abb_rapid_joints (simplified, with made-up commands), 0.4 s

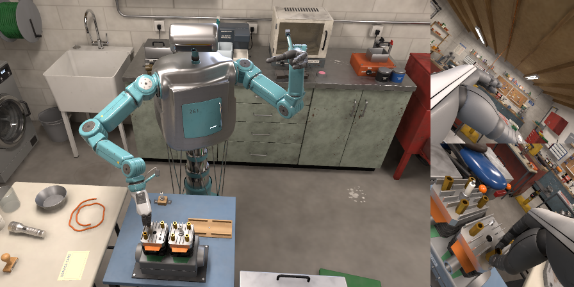R joints 52 62 -56 99 48 -59 42, 535 -370 988, 0 1 -100, 100 -8 0, 3, tips 15 34 124, 16 59 125, 7 44 70. L joints 75 22 -5 108 56 -69 85, 512 151 1552, 27 -96 5, -92 -28 -27, 96, tips 15 12 123, 21 -106 124, 4 -106 125. Torso joints 392. Base. Camera 1383 -418 2015, -73 28 -62, 36 93 0
T_ROB_R: MoveAbsJ [52.3,62.3,-55.8,98.6,47.8,-59.2,42.3], v10, fine, tool0;
T_ROB_R: g_MoveTo 2.7;
T_ROB_R: Set_thumb [15.4,33.8,124.4];
T_ROB_R: Set_index [15.8,58.8,125.3];
T_ROB_R: Set_middle [6.7,44.1,69.7];
T_ROB_L: MoveAbsJ [74.8,22.0,-4.5,107.5,55.7,-68.6,85.5], v10, fine, tool0;
T_ROB_L: g_MoveTo 96.0;
T_ROB_L: Set_thumb [15.1,11.9,123.1];
T_ROB_L: Set_index [21.2,-105.6,124.3];
T_ROB_L: Set_middle [4.1,-106.1,125.3];
Set_torso [392.0];
Set_base [0.0,0.0,0.0];

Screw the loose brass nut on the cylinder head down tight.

T_ROB_R: MoveAbsJ [52.3,62.3,-55.9,98.6,47.8,-59.2,42.4], v10, fine, tool0;
T_ROB_R: g_MoveTo 6.0;
T_ROB_R: Set_thumb [6.5,32.2,123.6];
T_ROB_R: Set_index [24.4,60.8,125.1];
T_ROB_R: Set_middle [6.7,44.0,68.8];
Set_base [-0.1,0.1,0.0];
